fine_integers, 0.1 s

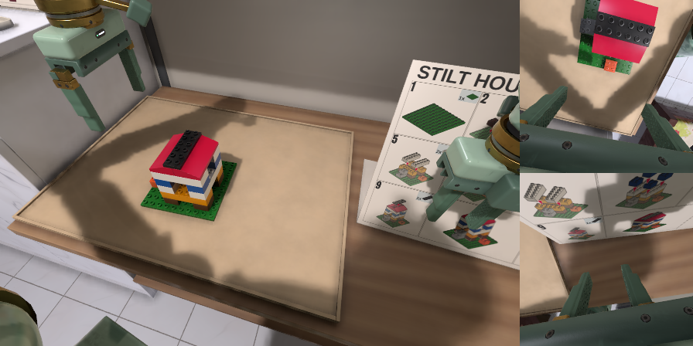R 497 -126 131, 0 0 -100, 23 -97 0, 43. L 413 410 211, 0 0 -100, -97 -24 0, 108. Base. Head 27 48. Camera 195 36 441, 60 30 -74, 45 -89 0
49679,-12566,13088,31168,3597,-72,4331,41304,41044,21145,-24727,19309,-11,10760,0,0,0,4712,8386

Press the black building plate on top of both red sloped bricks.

done
